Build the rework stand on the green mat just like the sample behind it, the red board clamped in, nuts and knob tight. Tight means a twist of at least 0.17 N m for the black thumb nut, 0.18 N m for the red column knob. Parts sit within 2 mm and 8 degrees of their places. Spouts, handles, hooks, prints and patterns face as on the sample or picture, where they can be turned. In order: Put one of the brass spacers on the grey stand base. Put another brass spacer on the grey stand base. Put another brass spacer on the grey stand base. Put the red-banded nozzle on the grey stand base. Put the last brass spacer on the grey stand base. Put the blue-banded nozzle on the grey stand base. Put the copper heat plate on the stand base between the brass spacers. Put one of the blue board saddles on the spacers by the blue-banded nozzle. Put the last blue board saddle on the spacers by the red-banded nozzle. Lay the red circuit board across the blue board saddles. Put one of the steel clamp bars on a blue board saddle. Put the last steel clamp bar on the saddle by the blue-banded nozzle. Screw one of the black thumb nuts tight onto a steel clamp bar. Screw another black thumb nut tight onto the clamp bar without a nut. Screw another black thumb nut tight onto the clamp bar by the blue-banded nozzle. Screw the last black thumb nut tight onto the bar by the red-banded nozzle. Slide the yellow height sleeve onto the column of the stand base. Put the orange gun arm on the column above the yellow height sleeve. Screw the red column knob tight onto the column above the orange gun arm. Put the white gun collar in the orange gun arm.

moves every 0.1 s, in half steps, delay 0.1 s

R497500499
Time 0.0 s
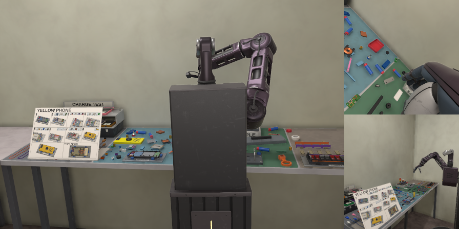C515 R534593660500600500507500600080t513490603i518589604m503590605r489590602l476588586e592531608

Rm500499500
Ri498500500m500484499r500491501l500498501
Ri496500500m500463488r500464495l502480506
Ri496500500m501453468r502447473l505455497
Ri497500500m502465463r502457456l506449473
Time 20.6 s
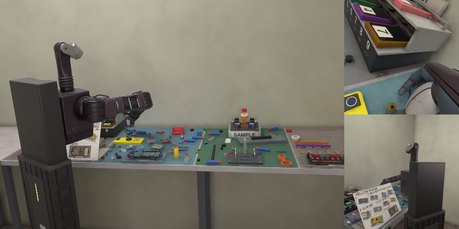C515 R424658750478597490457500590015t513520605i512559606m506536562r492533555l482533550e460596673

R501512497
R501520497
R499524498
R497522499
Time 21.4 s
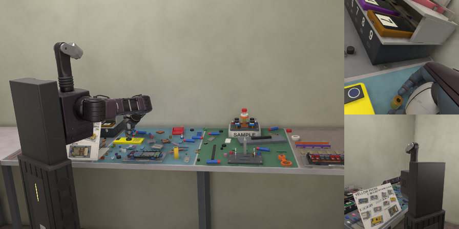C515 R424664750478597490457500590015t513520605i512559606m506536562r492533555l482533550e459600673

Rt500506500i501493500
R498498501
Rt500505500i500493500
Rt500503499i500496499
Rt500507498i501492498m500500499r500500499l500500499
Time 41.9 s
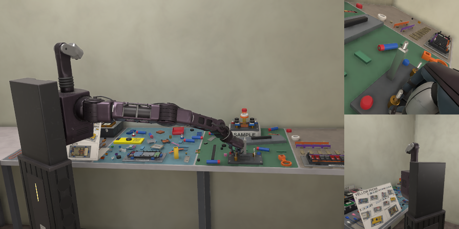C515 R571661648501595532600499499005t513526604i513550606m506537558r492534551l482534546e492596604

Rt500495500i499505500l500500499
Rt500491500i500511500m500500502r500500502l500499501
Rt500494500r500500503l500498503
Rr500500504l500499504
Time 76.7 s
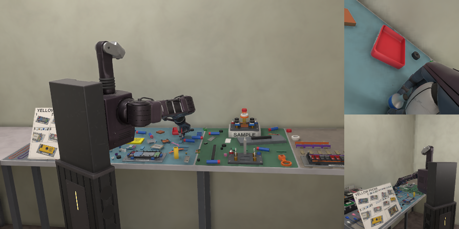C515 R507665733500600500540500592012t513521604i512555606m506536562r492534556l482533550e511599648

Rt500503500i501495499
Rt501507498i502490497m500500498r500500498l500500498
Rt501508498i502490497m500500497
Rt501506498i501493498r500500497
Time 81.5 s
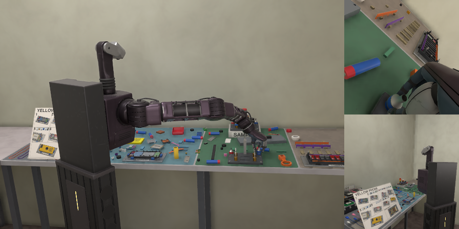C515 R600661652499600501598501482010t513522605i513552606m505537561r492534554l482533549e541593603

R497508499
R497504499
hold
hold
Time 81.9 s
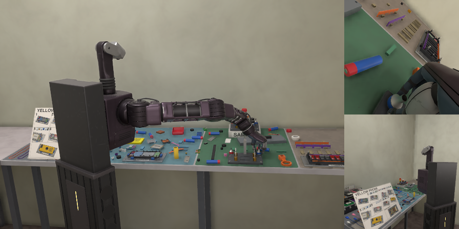C515 R600662652499600501598501482010t513522605i513553606m505537561r492534554l482533549e540594603

Rt500502500i500499500
Rt500501500
Rt500499500i500501500
Rt500496500i500503500
Rt500494500i500505500
Ri500508500m500500501r500500501
Rt500499500
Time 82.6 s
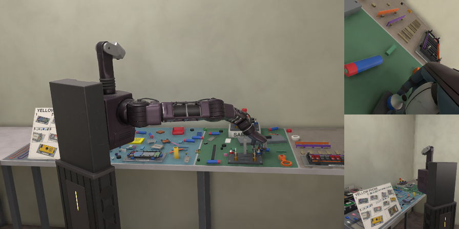C515 R600662652499600501598501482018t513517605i513558606m505537561r492533554l482533549e540594603

hold
hold
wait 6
R497494499
R497484499
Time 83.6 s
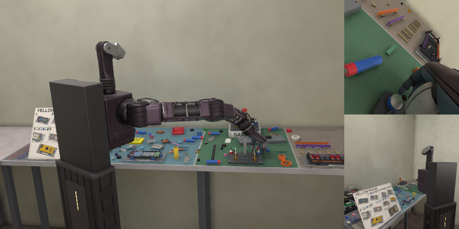C515 R600662652499600501598501482019t513517605i513561606m505537562r492533555l482533550e540593603

R499454498
R498424501
R497408499e502452482
R497414499e499450488
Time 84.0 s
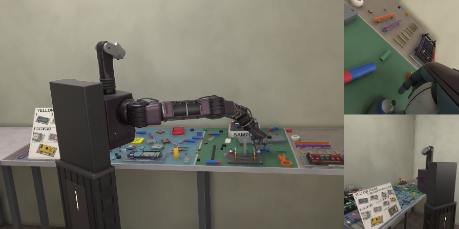C515 R600651652499600501598501482019t513517605i513561606m505537562r492533555l482533550e541587600

R497444499499500498500e500472493
Re499494496
R497498499
hold
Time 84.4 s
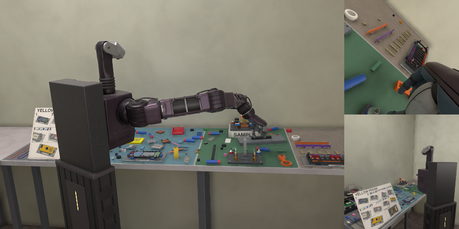C515 R600642652500600500598500482019t513517605i513561606m505537562r492533555l482533550e541583599

hold
Rt500497500i500504500m500499504
Rt500489501i502513501m499503518
Rt500479500i504521500m498522536
Rt500477498i505521498m499543537
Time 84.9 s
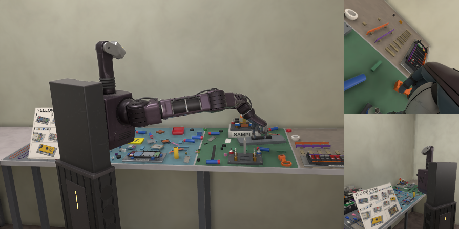C515 R600642652500600500598500482030t513511606i514570607m504537574r492533555l482533550e541583599

Rt500483497i505515497m501544523
Rm502532507
Rm501516500
Ri501501500
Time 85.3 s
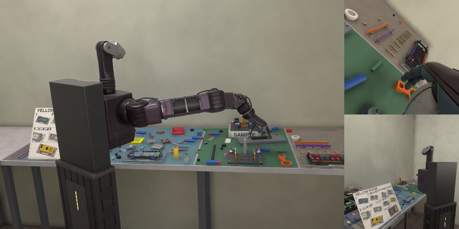C515 R600642652500600500598500482080t513491603i519589604m505585606r492533555l482533550e541583599

hold
Rm500501500
hold
hold
R487474509500482500500t500516501i500486501m500489500
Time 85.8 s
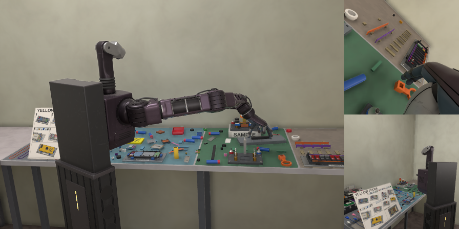C515 R600642652500600500598500482080t513490603i520590604m505590605r492533555l482533550e541583599

R474454523500462500500i500485501m500488500
R452460540500448500500t500513501i500487500m500488500
R435480557500440500500m500495500
R425498567500436500500m500495500e500494490
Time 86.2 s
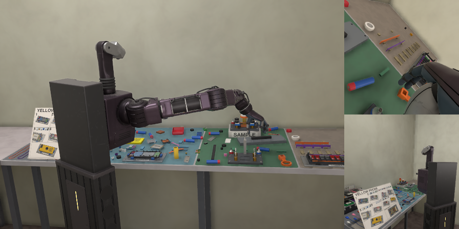C515 R593635658500600500599500511058t513505604i520574605m505577605r492533555l482533550e541579594

R423510568500436500500i500499500m500496500e500496500
R425514567500438500500e500504507
R426514566501438502500e499504513
R428514564501436502500
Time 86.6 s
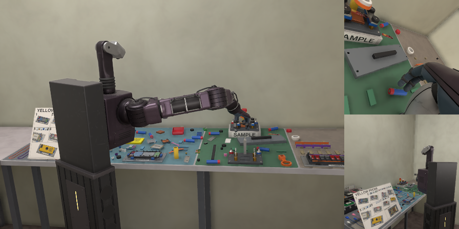C515 R578637672500600500584500554054t513506605i520573605m505573605r492533555l482533550e541579595

R431510562500436500500
R432510559500438500500
R433512558500440500500
R441510553500446500500
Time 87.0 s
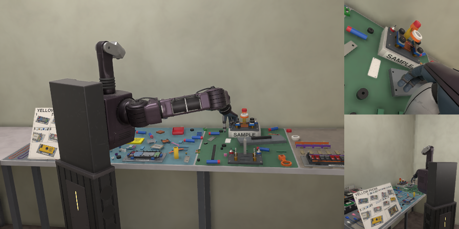C515 R563640685500600500551500586054t513506605i520573605m505572605r492533555l482533550e541582601

R452508543501454502500
R470504523503472501500
hold
R496498501
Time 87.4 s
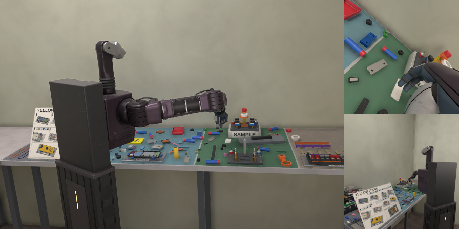C515 R555642692500600500526500597054t513506605i520573605m505572605r492533555l482533550e540584605

hold
B500500501
B501501508
B504501520
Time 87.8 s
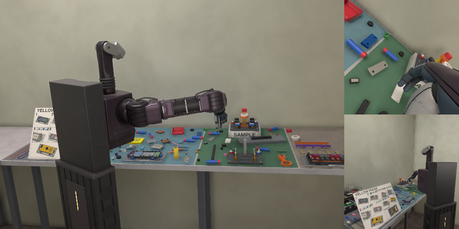C515 R555642693500600501526499597054t513506605i520573605m505572605r492533555l482533550e540584606

B507502535
B510503549
B512504560
B513504568
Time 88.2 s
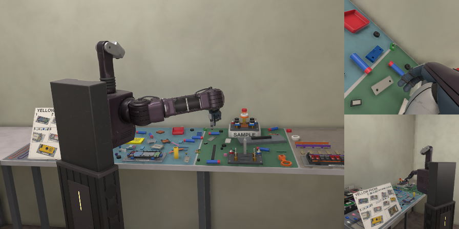C515 R544642710500600501515499599054t513506605i520572605m505572605r492533555l482533550e540584625

B514504572
B514505575
B514505573
B513504569
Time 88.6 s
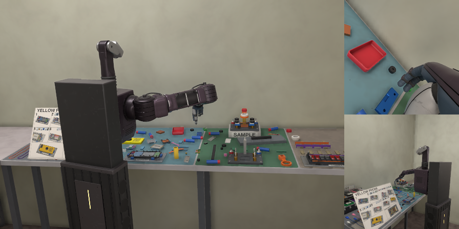C515 R520642740500600500493499600054t513506605i520573605m505572605r492533555l482533550e533584656

B512503560
B510503550
B507502537
B504501523
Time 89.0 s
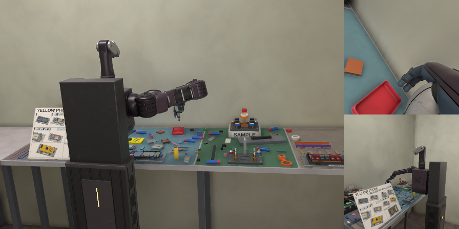C515 R497642759500600500476500597054t513506605i520573605m505572605r492533555l482533550e525584676

B502501510
hold
hold
hold
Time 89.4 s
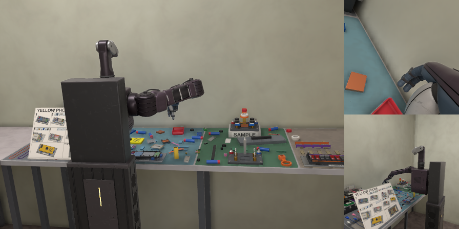C515 R493642762500600500474499596054t513506605i520573605m505572605r492533555l482533550e524584679

R493502500500496500500
R469518504500480500500
R444536510500460500500
R421552516499446498500
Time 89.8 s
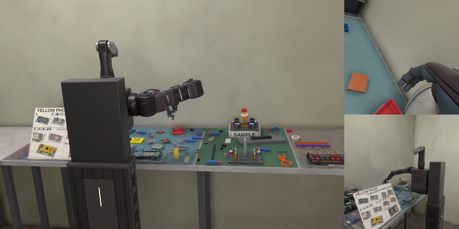C515 R489644762499600500464500593054t513506605i520572605m505572605r492533555l482533550e521588681

R412558517501444497500
R435560511502454499500
R466552504501470502500
R487532499500486500500
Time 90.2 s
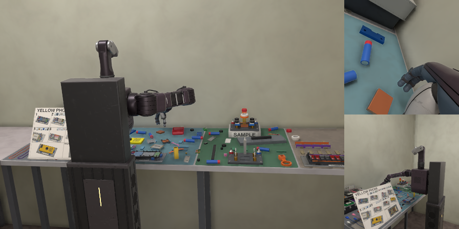C515 R474656765500600500434500575054t513506605i520572605m505572605r492533555l482533550e512599688

hold
R497500499502498499500
hold
hold
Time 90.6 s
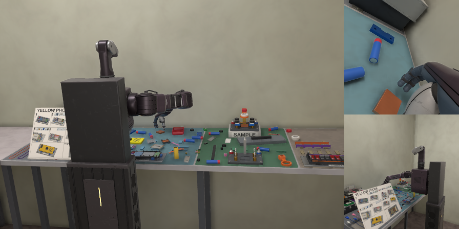C515 R473659765500600500431500572054t513506605i520572605m505572605r492533555l482533550e511601689

R499504498
R501510497
R499520498
R499526498
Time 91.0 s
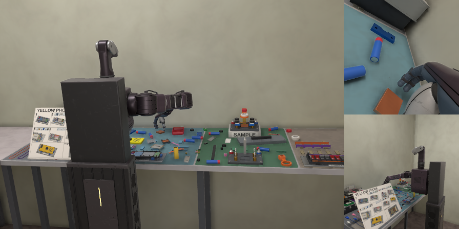C515 R473661765500600500431500572054t513506605i520572605m505572605r492533555l482533550e510602689

R499522498
R499512498
hold
hold
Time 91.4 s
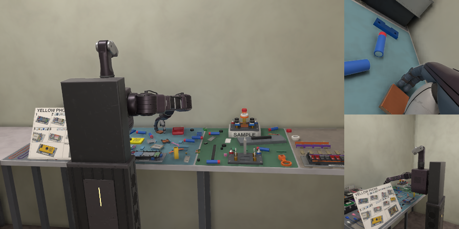C515 R473665765500600500431500572054t513506605i520572605m505572605r492533555l482533550e509604689

hold
Rt500510500i500494500m500490500
R497500499
Rt500505500i500495500m500495500
Rt500499500i500495501
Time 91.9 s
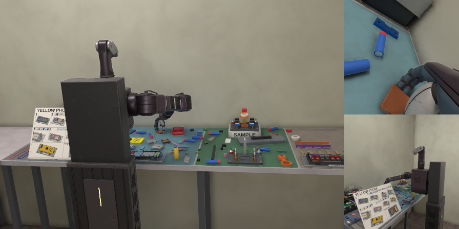C515 R473665766500600500431500572041t513513605i520567605m505566606r492533555l482533550e509604689

Ri500498500m500499499
Rt500507499i500497500m500495499
Rt501516497i499494499m500492498r500500498l500500498
Rt502522495i499491498m500490497
Rr500500497
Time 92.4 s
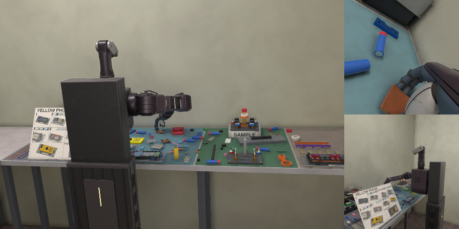C515 R473665765500600500431500572038t513514604i520565605m505564605r492533554l482533549e509604689

Rt501521495i499489498m500488497l501500498
Rr500500498
Rt501520496i499490499r500500498l501500498
Rt501519496i499491499m500489498r499500498l500500498
R499482498500506500500t501518496m500490498r499500498e507480500
R499450498500516500500t500516497i500493499m500491498r500500498l500500498e520454494
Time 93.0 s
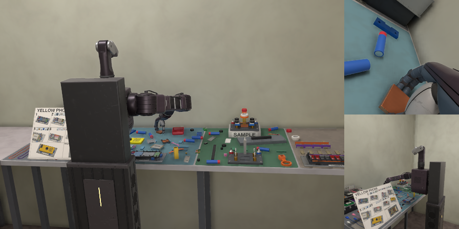C515 R473665765500600500431500572037t513515604i520564605m505564605r492533550l483533545e510603689

R519430485502532499500t500514497m500492498r500501498l500501499
R554434458500550500500t500513498i500494499l500501499
R583454438500562500500t500512498i499495499m500493498
R596472429499566503500r500501499l500501499
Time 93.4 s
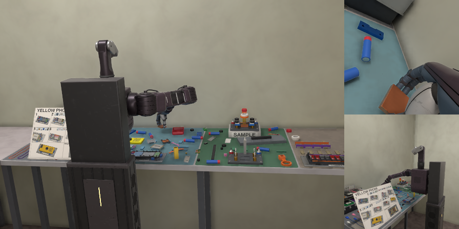C515 R481653760501600500454500589037t513514604i520564605m506564605r492534548l482534544e523589680

R596484429499568503500
R593488431500568500500t501514498r500501499
R582490439500564500500
R566490452500552500500e528494452
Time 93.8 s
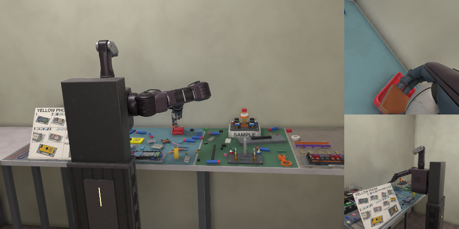C515 R502650746500600501500499600038t513514605i520564605m506564605r492535547l482535543e535587664

R543494468498536501500t501515497i500494499m499492498r499501500
R519496485
R504498495499504498500
hold
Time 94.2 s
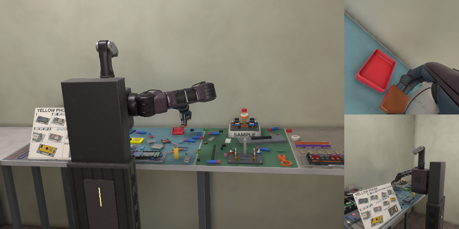C515 R510649740499600501522500598037t513514604i520564605m505564605r491536547l482535543e537586660

R497498499
Ri499493499m500491498 B500500497
B500500487
B500500472
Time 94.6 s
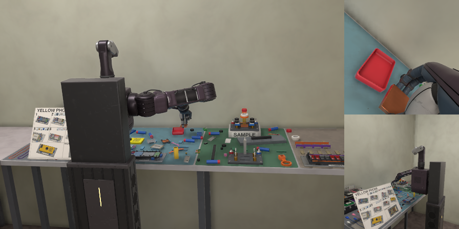C515 R511649740500600500522500597037t513514604i520564605m505564605r491536547l482535543e538586659

B500500457
B500500445
B500500436
B500500430
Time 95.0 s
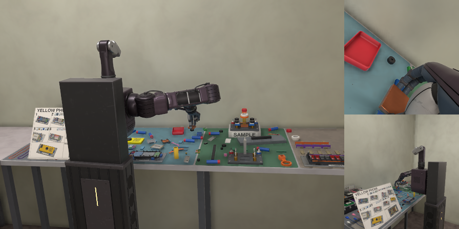C515 R527649727500600500535500594037t513514604i520564605m505564605r491536547l482535543e543586641

B499500427
B499500427
B500499429
B500499437
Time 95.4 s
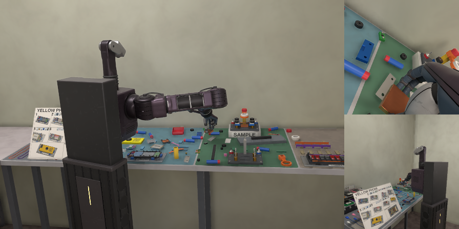C515 R549649702500600501555500584037t513514604i520564605m505564605r491536547l482535543e546586615

B500500446
B500500458
B500500472
B500500487
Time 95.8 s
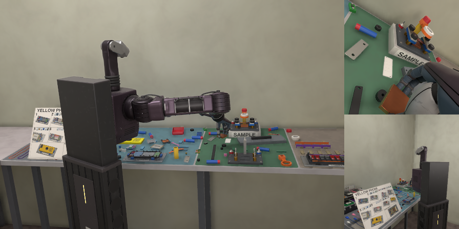C515 R561649683500600501566499575037t513514604i520564605m505564605r491536547l482535543e545586599

hold
hold
hold
hold
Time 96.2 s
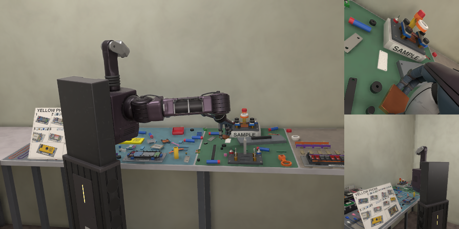C515 R561649681500600500567500574037t513514604i520564605m505564605r491536547l482535543e545586598

R494496470500516500500
R491494438500532500500
R494492410500544500500
R501494395500550500500
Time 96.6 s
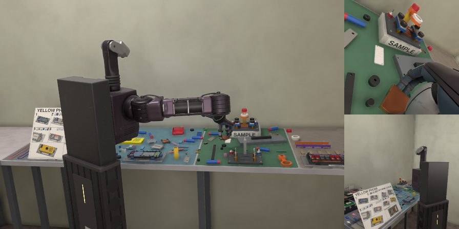C515 R561648673500600501578499563037t513514604i520564605m505564605r491536547l482535543e544586590

R515494392500554500500
R532494395500556500500
R557494410500558500500
R576500428498556501500e492500481
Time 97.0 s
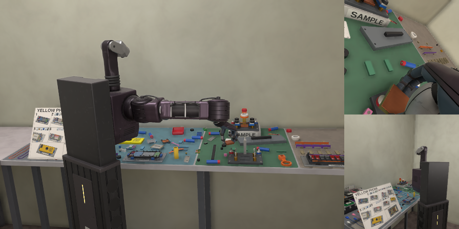C515 R566647651500600501596499528037t513514604i520564605m505564605r491536547l482535543e541588576

R574526449498552501500e502502506
R557550466499548498500e509508528
R529560482499536498500e511514534
R508552494499524498500
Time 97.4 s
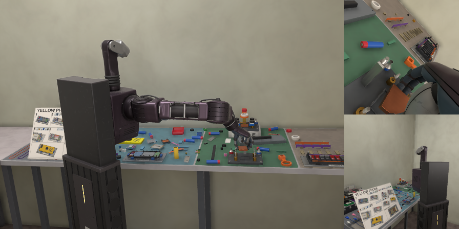C515 R580654641500600501600500492037t513514604i520564605m505564605r491536547l482535543e542589580

R498530501
hold
R498498501500500500500
R497498499
